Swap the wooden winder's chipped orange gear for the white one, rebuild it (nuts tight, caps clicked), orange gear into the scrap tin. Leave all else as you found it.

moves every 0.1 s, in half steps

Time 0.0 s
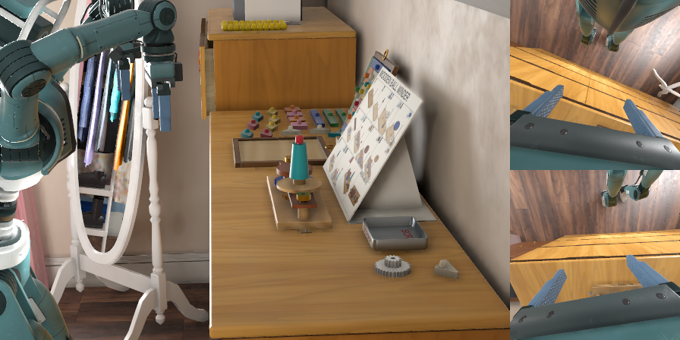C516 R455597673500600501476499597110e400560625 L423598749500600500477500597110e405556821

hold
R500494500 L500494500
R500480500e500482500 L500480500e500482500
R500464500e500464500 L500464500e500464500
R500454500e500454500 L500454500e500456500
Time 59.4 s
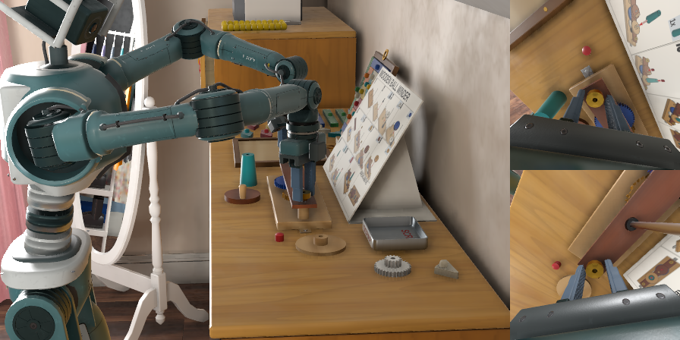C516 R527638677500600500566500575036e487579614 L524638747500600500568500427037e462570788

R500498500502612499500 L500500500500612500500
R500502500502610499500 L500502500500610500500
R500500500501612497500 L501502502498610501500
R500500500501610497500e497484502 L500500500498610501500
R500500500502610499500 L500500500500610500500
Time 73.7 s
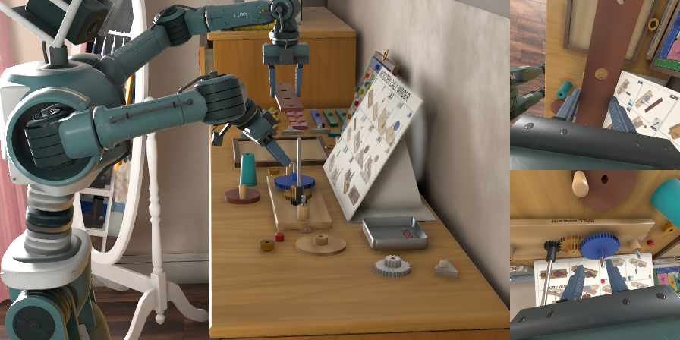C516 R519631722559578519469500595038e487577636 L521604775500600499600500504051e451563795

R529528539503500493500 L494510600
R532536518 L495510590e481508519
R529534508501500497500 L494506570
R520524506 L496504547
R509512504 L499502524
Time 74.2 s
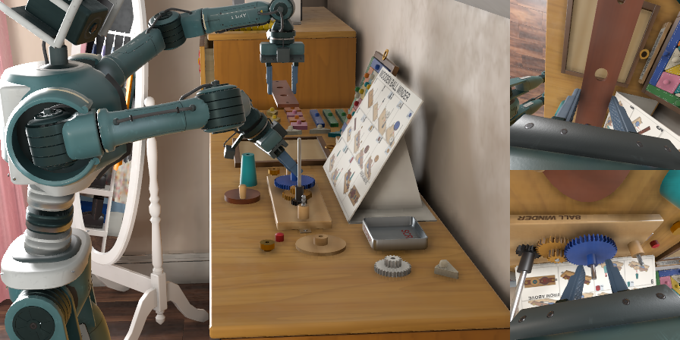C516 R525639727561577520469500595038e487583643 L520606793500600499600500505051e446566800

hold
hold
hold
hold
R501508497
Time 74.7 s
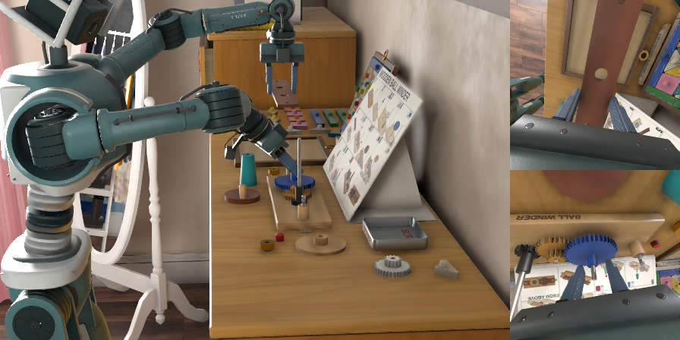C516 R526639727561576520469500595038e487583643 L520606794500600500600500505051e446566800

R500514496500500500462
hold
hold
hold
hold
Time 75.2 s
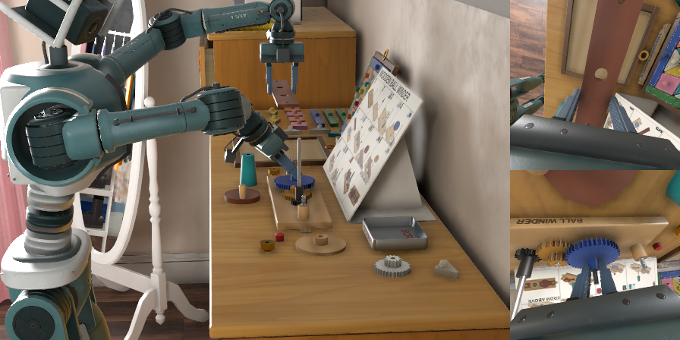C516 R526641727561576520469500595017e487584642 L520606794500600500600500505051e446566800

hold
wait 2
R500482500
R502462499
R502436499
R499422498
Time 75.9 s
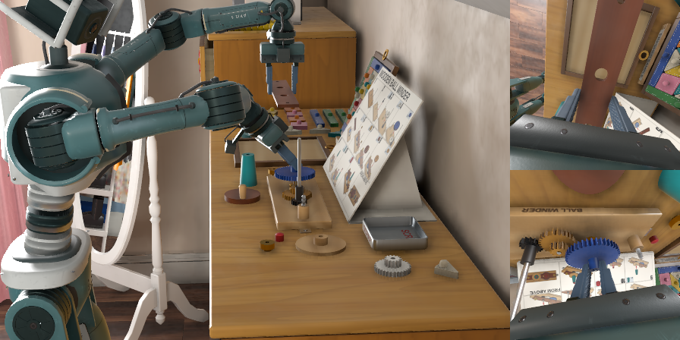C516 R526633727561576520469500595016e487580642 L520606794500600500600500505051e446566800

R499426498
R498444497
R489466486500504500500
R476484468500508500500
R457502449500514500500
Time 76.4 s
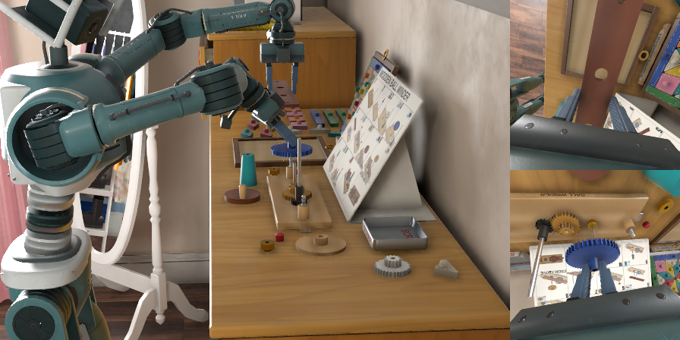C516 R523620723562576518472500596016e486572638 L520606794500600500600500505051e446566800

R443518434500520500500
R439532427500524500500
R438540426501528502500
R438548426501530502500
R440554429498528501500
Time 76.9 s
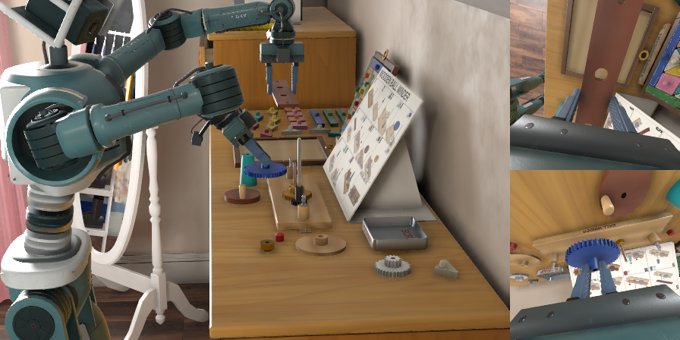C516 R507629704564576505494499600016e486572629 L520606794500600500600500505051e446566800

R443562434498526501500
R451566443500524500500
R467562462500516500500
R483554480498508501500
R493542493
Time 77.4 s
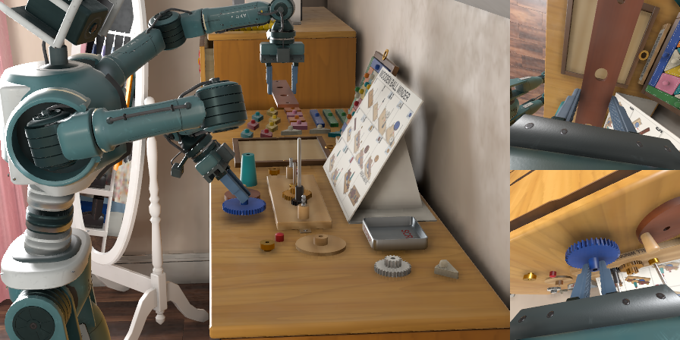C516 R497645691564576493511500599016e488579629 L520606794500600500600500505051e446566800

R497526499
R498512501
hold
R500500500
hold
hold
R500502500
R500506500
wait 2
R500502500
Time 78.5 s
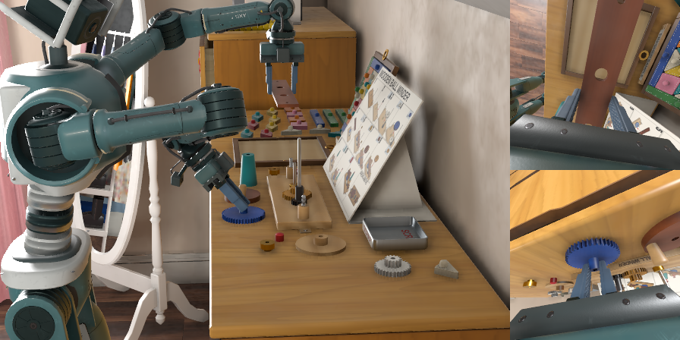C516 R496648691564576492512500599016e488582630 L520606794500600500600500505051e446566800

R500500500501500502521
R500498500
hold
hold
hold
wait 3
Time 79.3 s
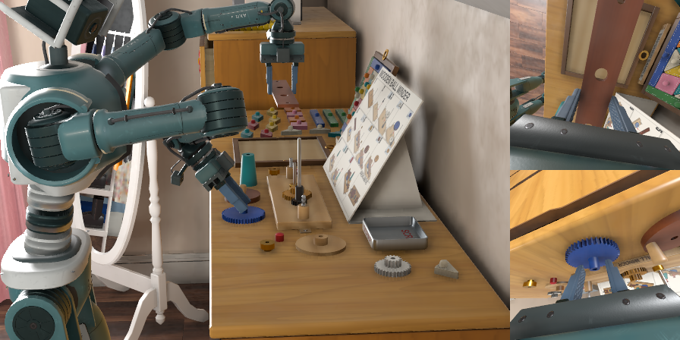C516 R496648691564577493512500599037e488581629 L520606794500600500600500505051e446566800

R487484501
R476470503
R479462508
R492460514500498500513
R523456526500496500500
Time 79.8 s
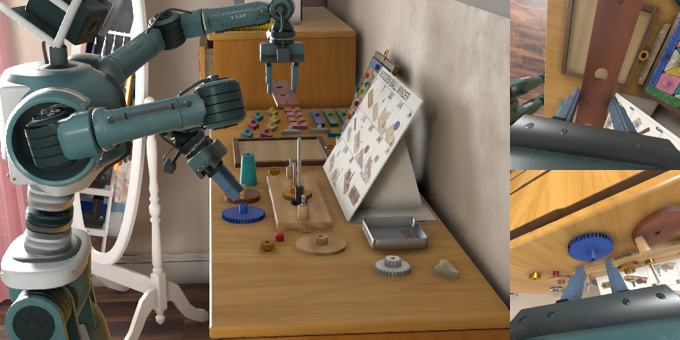C516 R493641693564577493511500599038e487577631 L520606794500600500600500505051e446566800

R552450538500492500500
R573450546500488500500
R585450551499484498500
R587456550499484498500
R581462547500486500500
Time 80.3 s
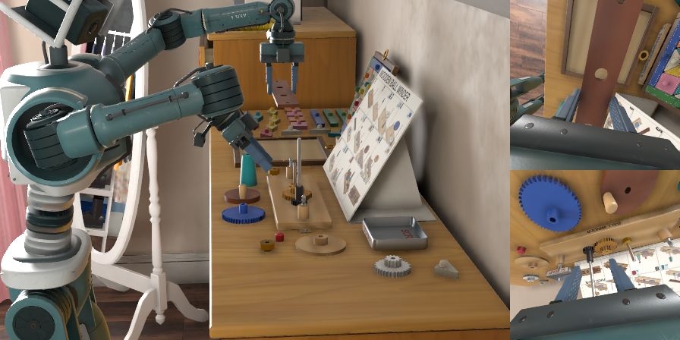C516 R512628705564577500500500600050e486572632 L520606794500600500600500505051e446566800

R563472537500490500500
R542480523
R522490512
hold
hold
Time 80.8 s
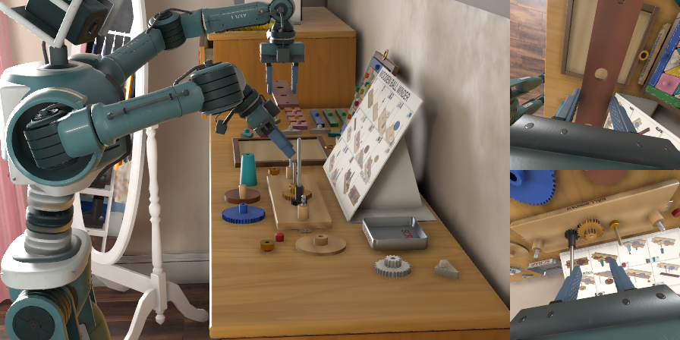C516 R522623711564577503495500600050e486572635 L520606794500600500600500505051e446566800

hold
hold
hold
R499502498
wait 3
R503516501
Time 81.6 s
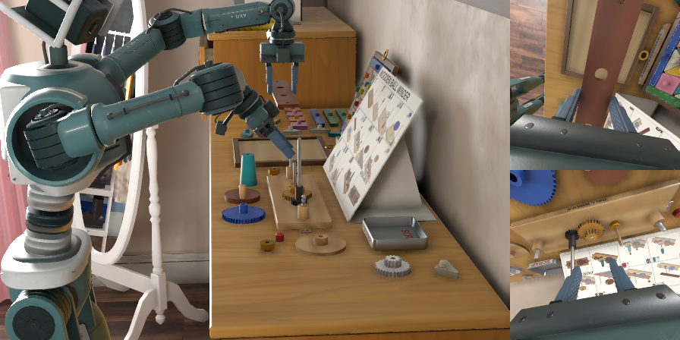C516 R522623711564577503495500600050e486572635 L520606794500600500600500505051e446566800

R507534500
R513550502500498500500
R515560502
R513564502
R512560500
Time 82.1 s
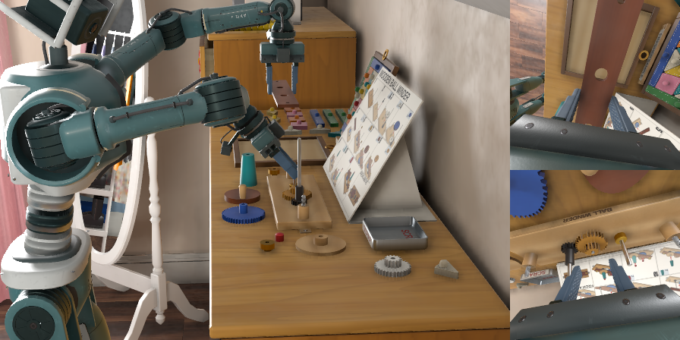C516 R525637711564577503495500600050e487579636 L520606794500600500600500505051e446566800

R510548501
R506532501
R503514501
hold
R500500500
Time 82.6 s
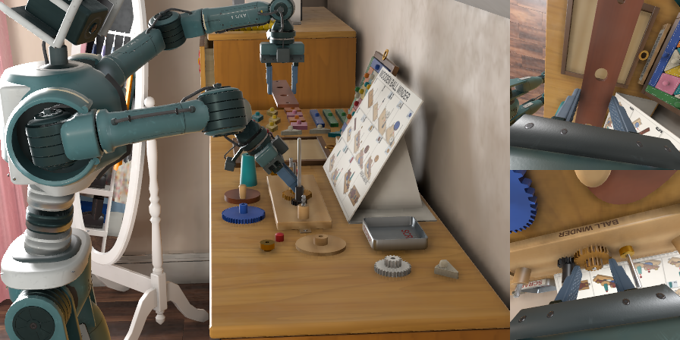C516 R526644711564577503495500600050e488583637 L520606794500600500600500505051e446566800

R500500500500500500460
R500500500500500500460
R500500500500500500460
R500500500500500500460
hold
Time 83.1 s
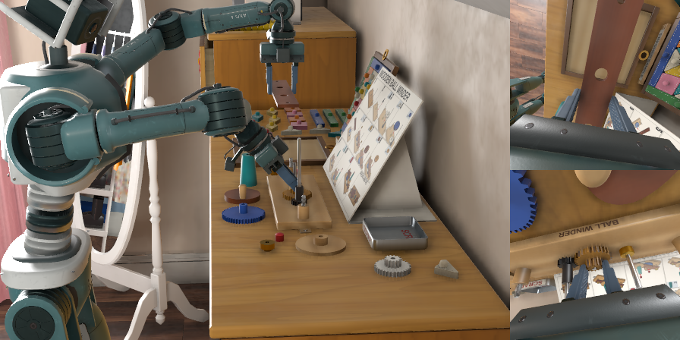C516 R526644711564577503495500600026e488583637 L520606794500600500600500505051e446566800

hold
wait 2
R500478500
R500456500
R499444498
R495446496500502500500
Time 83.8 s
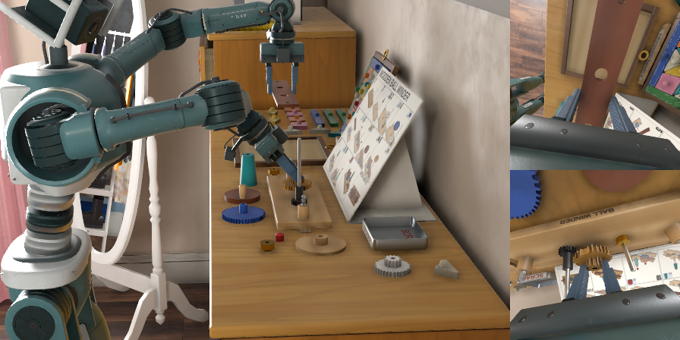C516 R526637711564577504495500600025e487579636 L520606794500600500600500505051e446566800

R477456489500510500500
R456468478500518500500
R443476453502528499500
R443486427500538500500
R455500403500548500500
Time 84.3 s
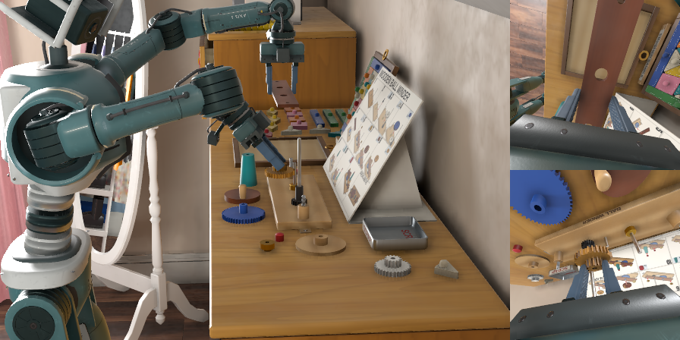C516 R515628701564577491515500599025e486573633 L520606794500600500600500505051e446566800

R467512389500554500500
R467526386500556500500e496484460
R459538389500556500500e489464471
R456546398500552500500e487462482
R454554411500546500500e495490484
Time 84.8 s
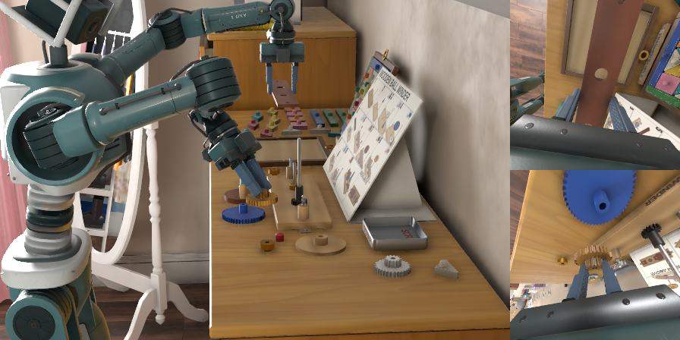C516 R506635674554576464556499583025e485567623 L520606794500600500600500505051e446566800

R466558437499534503500e505518490
R480558463499520503500
R491546485500510500500
R496530498
R498514501
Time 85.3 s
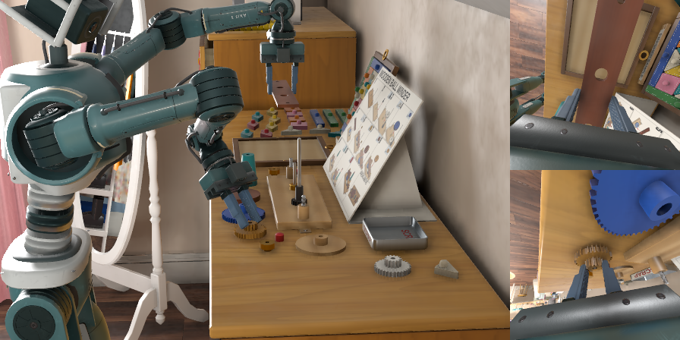C516 R500648663544576453573500568025e486572623 L520606794500600500600500505051e446565800

R500504500
hold
hold
R500502500
R500500500501500502525
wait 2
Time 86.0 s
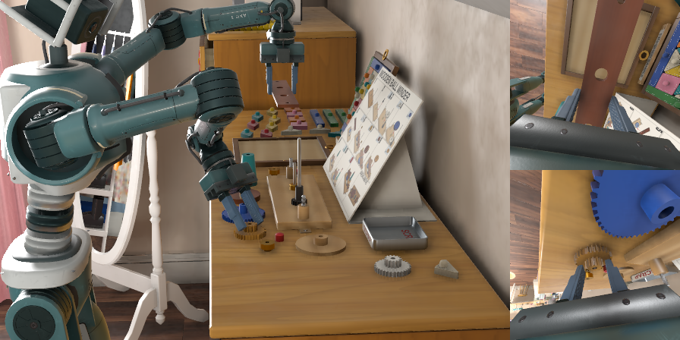C516 R500649663543577453573500568042e486572623 L520606794500600500600500505051e446565800

hold
hold
hold
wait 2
R492484510
R485470518
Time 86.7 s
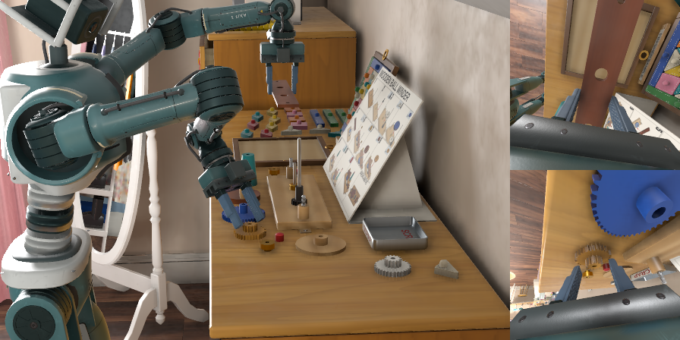C516 R498647664543577453573500568050e486572623 L520606794500600500600500505051e446565800

R488466515499498498500
R499470503500496500500
R526472481500490500500
R550474460500486500500
R570476443500478500500
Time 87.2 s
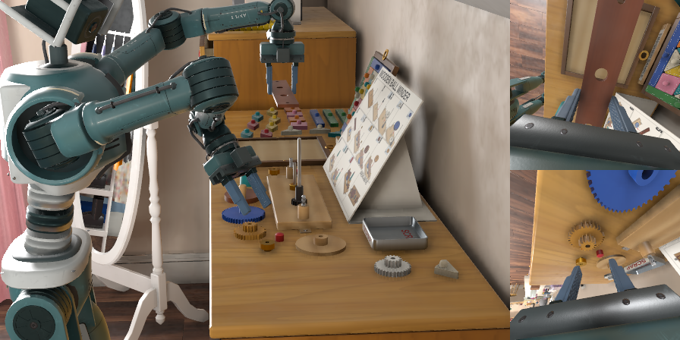C516 R505639660548577457567500574050e484567617 L520606794500600500600500505051e446565800

R581476433500470500500
R585478431498466501500
R583480432498464501500
R582484435500462500500
R580484436500462500500
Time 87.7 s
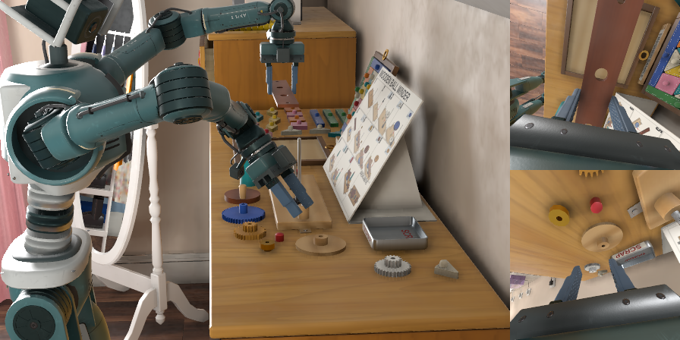C516 R528634642559577475539500592050e475565591 L520606794500600500600500505051e446565800

R579484435499462498500
R581484433499462498500
R583486432498464501500
R581486433498466501500
R577488434500470500500
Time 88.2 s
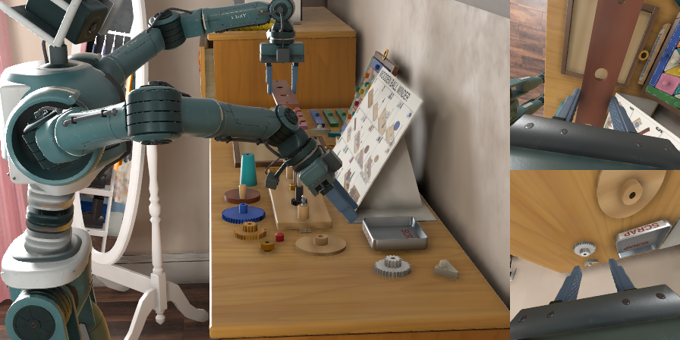C516 R551629624564577496506500600050e465570575 L520606794500600500600500505051e446565800

R570490438500474500500
R555490452500482500500
R536492471499490498500
R518496487e503496505
hold
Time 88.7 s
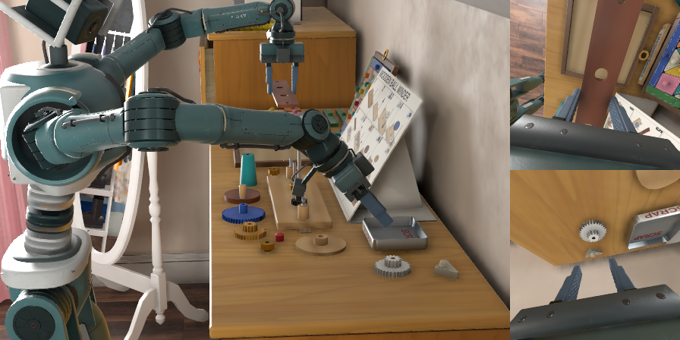C516 R562627615565576504495500600050e464572573 L520606794500600500600500505051e446566800

R501498502500500500500
hold
hold
R503518501
R508534502
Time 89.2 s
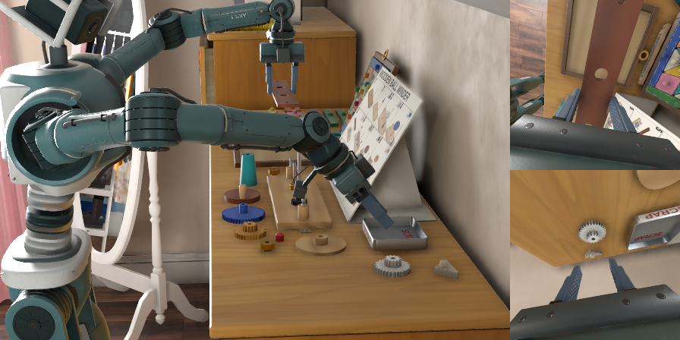C516 R562630615564576504495500600050e464573574 L520606794500600500600500505051e446566800

R514552503
R518560506
R518564506
R518558506
R512546504
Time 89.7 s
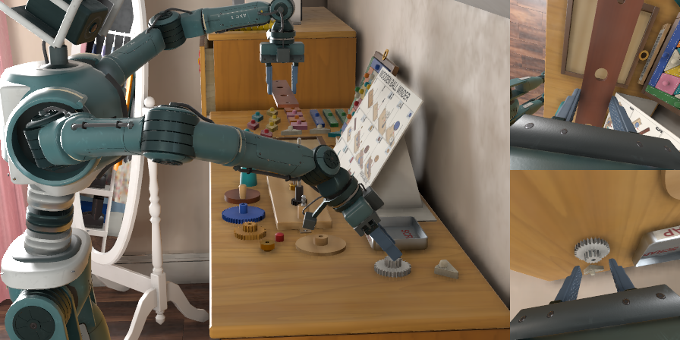C516 R567646617564576503495500600050e470579578 L520606794500600500600500505051e446566800

R508530502
R504514500
R501504502
hold
R498500501500498500460
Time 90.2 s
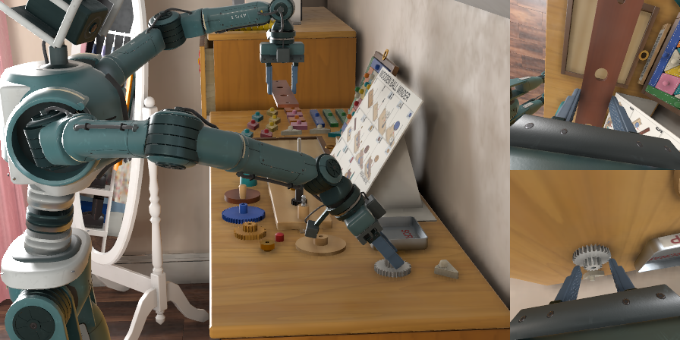C516 R568649617565576503495500600050e471581579 L520606794500600500600500505051e446566800

R500500500500500500460
R500500500500500500460
R500500500500500500460
hold
hold
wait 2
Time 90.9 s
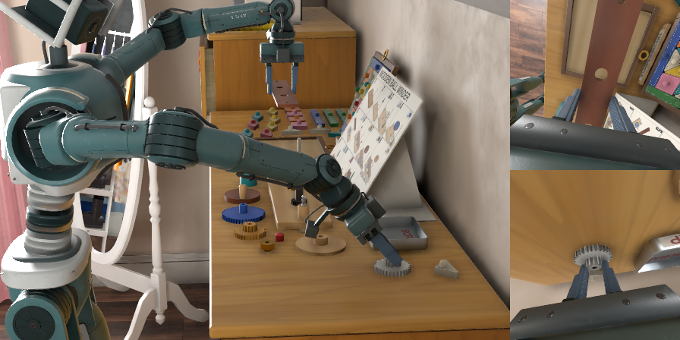C516 R568649617565576504495500600025e471581579 L520606794500600500600500505051e446566800

R498484501
R495466508
R488454531
R479454553e500464512
R468458574e505462520
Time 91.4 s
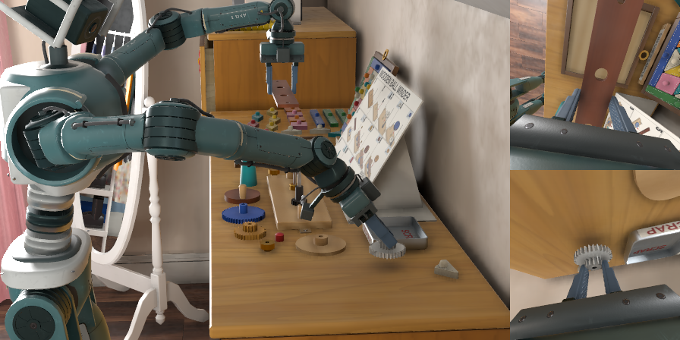C516 R566641621565576504495499600025e471576579 L520606794500600500600500505051e446566800

R461462585
R455468587
R450470587
R446476587
R440480586
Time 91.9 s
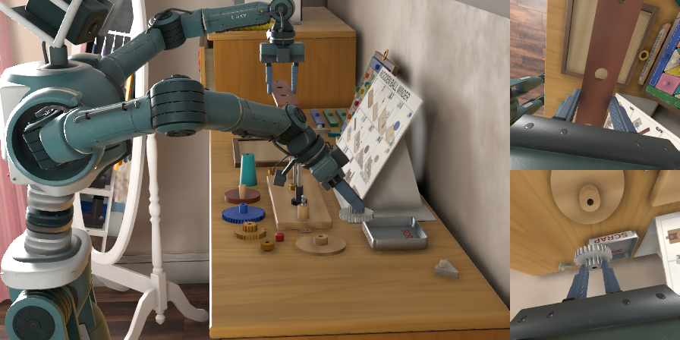C516 R552632646564576503495500600025e473569586 L520606794500600500600500505051e446566800

R436480582
R432482577
R429486575e510470543
R426488574
R422490572
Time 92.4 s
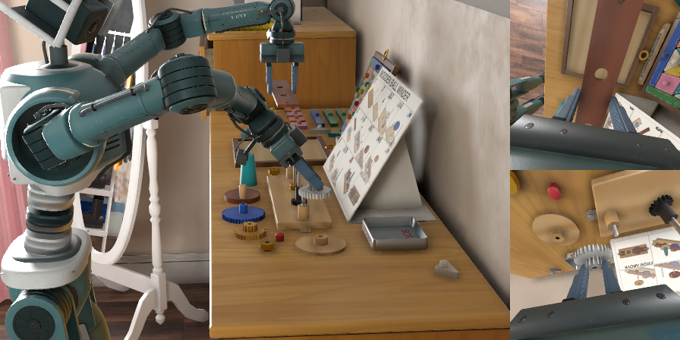C516 R532627667564577503495500600025e476562597 L520606794500600500600500505051e446566800

R421492570
R421494570
R421496570
R422498572502500499500
R430500574e505484581
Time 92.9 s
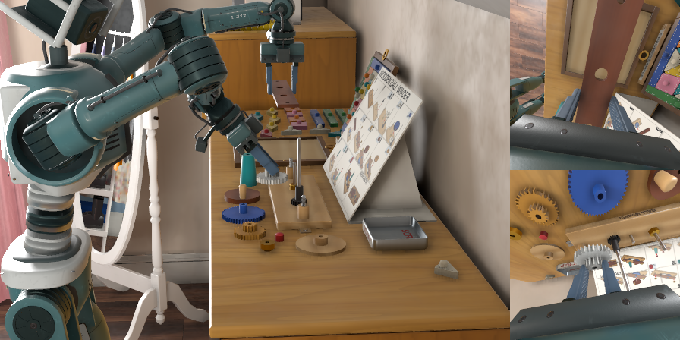C516 R510626686564576503495500600025e479557615 L520606794500600500600500505051e446566800

R452502574
R477506573
R512512565
R546516556
R573518546
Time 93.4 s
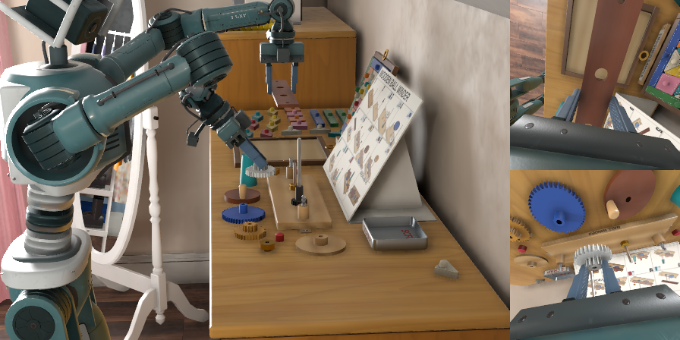C516 R506628703564577503495500600025e481559634 L520606794500600500600500505051e446566800

R588520535
R583522524
R567524513
R539526506
R515526502
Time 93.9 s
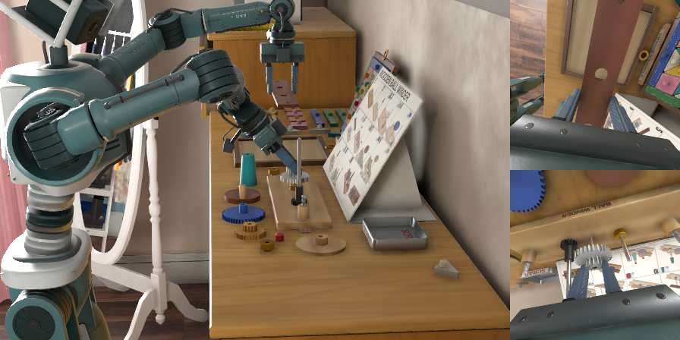C516 R526635711564577503495500600025e484567639 L520606794500600500600500505051e446566800

R504516500
hold
hold
R499508498
R499516498
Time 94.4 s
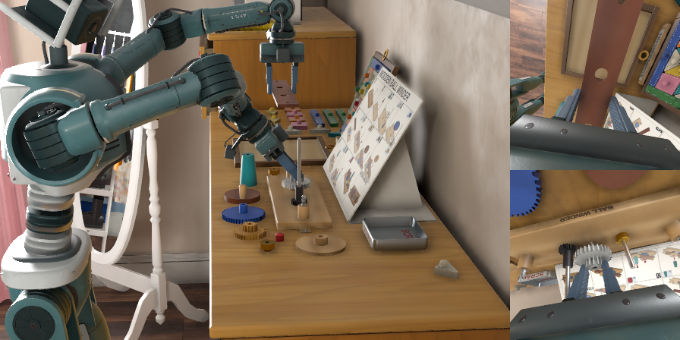C516 R526638711564577504495500600025e484569639 L520606794500600500600500505051e446566800

R500512500
R500506500498500501500
hold
hold
R500512500
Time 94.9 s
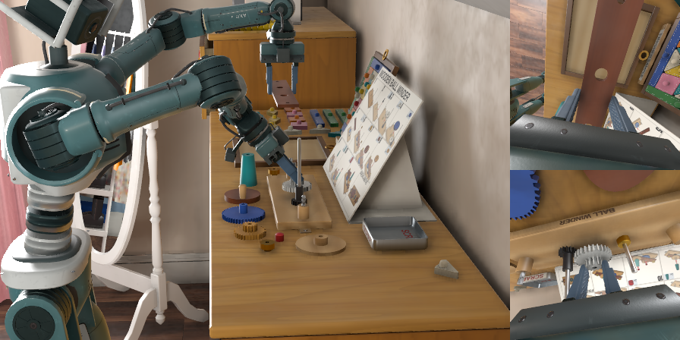C516 R527639711564577503495500600025e484570640 L520606794500600500600500505051e446566800

R500524500
R498526501
R498522501
R498512501
R498504501500498500525
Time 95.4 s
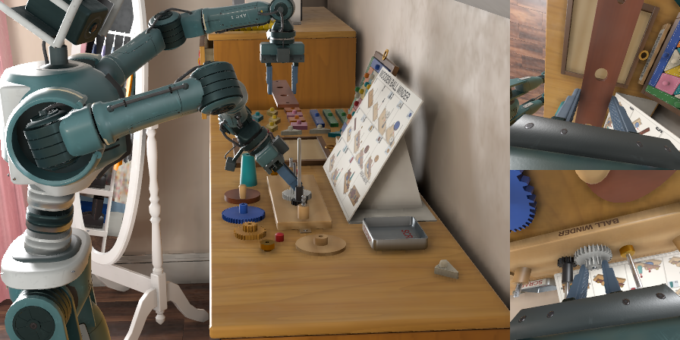C516 R527644711564577503495500600025e485573641 L520606794500600500600500505051e446566800

hold
R500500500500500500500
hold
hold
hold
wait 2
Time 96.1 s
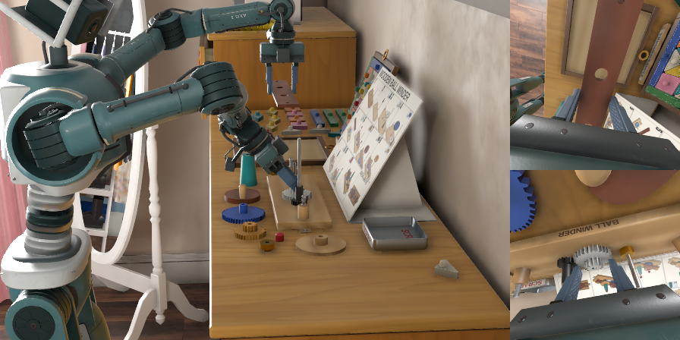C516 R526645711564577503495500600050e485573641 L520606794500600500600500505051e446566800

R489486497
R476472499
R462462495500502500500
R449460489500506500500
R432468474500510500500
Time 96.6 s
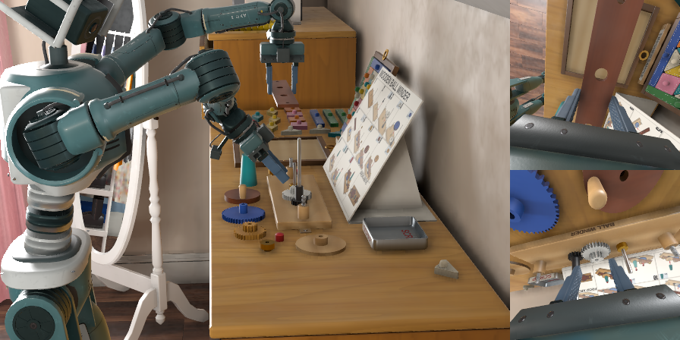C516 R516636709564577502497500600050e484567639 L520606794500600500600500505051e446566800

R418480462500512500500
R412494453500514500500e489470490
R413504450501514502488
R419512449500514500500
R428514453500512500500
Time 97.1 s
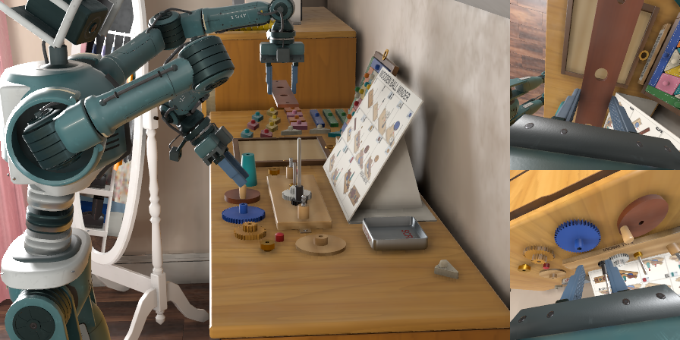C516 R496636697564576495508500600038e481560636 L520606794500600500600500505051e446566800

R446512465500508500500
R465510477
R482506490499502503500
hold
hold
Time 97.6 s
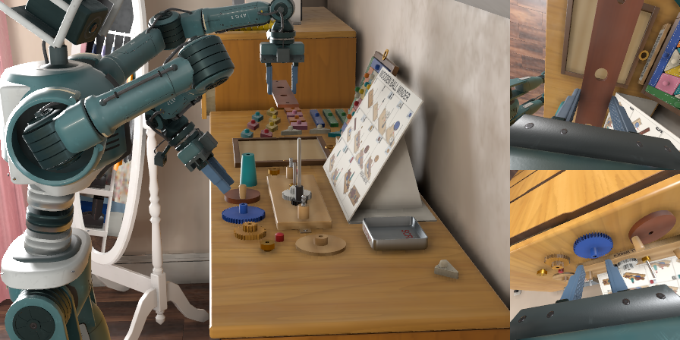C516 R487638692564577492512500599038e481560636 L520606794500600500600500505051e446566800

hold
R511514498
R521528496
R532540494
R535544495
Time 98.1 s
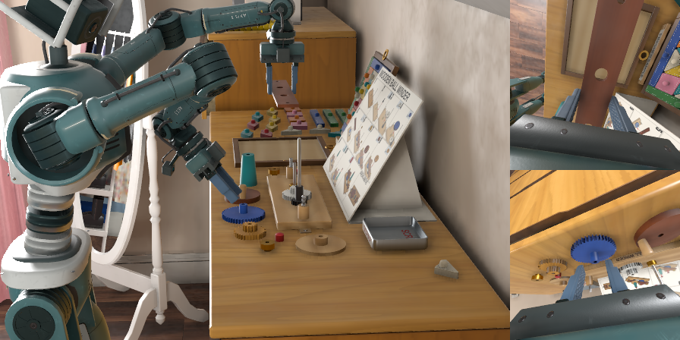C516 R493644691563577492512500599038e483563636 L520606794500600500600500505051e446566800

R530536496
R521524496
R511514498
hold
R500500500499500498500
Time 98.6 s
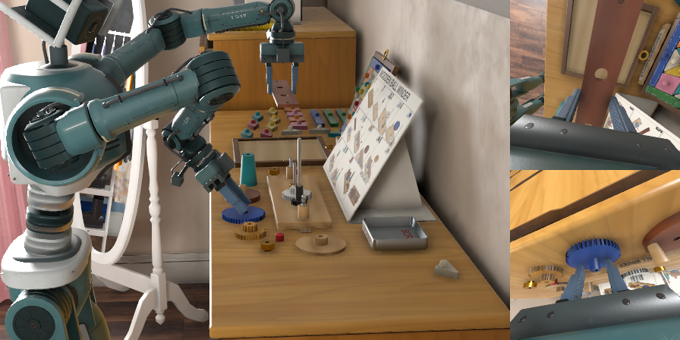C516 R496649691563577492512500599038e484567635 L520606794500600500600500505051e446566800

R500498500499500498462
hold
hold
hold
hold
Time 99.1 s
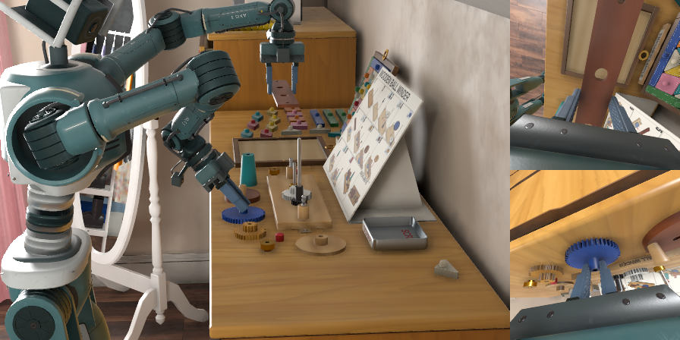C516 R496649691564576492512500599016e484567636 L520606794500600500600500505051e446566800

hold
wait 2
R500480500
R503458505500496500500
R514436519500490500500
R530424533500484500500
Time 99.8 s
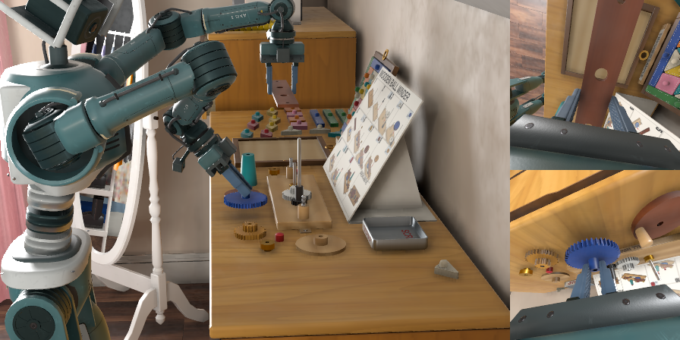C516 R499638694564577495507500600016e483562633 L520606794500600500600500505051e446566800

R546426552500478500500
R557436566500474500500
R563448576500472500500
R565460579500472500500
R568470580499472498500
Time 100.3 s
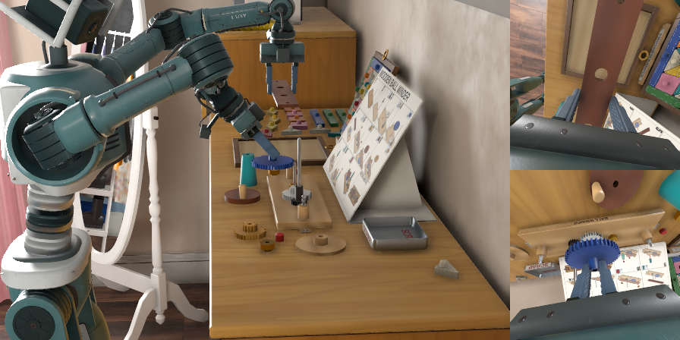C516 R515624713563577511482501598016e481559634 L520606794500600500600500505051e446566800

R567482578501474497500
R554496565502482499500
R542510549502488499500
R522522529502492499500
R506528510
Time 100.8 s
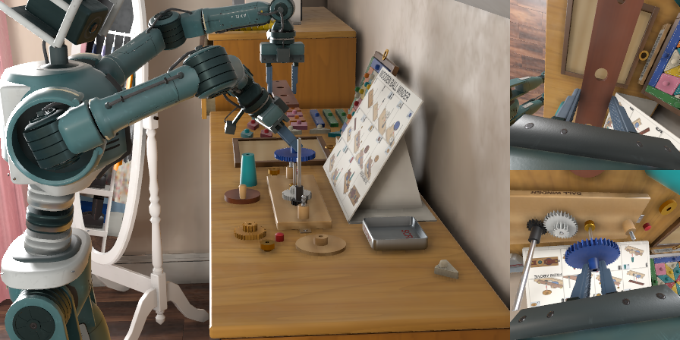C516 R526624726561577520470500595016e482565643 L520606794500600500600500505051e446566800

R501520502
hold
hold
hold
R497502499
R497504499
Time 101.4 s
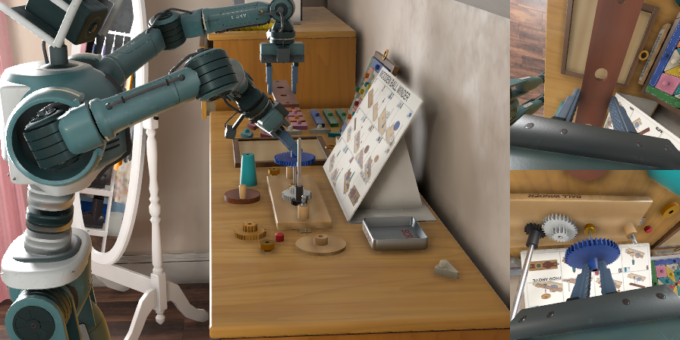C516 R526627726561577520469499595016e483567643 L520606794500600500600500505051e446566800

R497510499
R500518500
R500530500
R500540500
R500546500
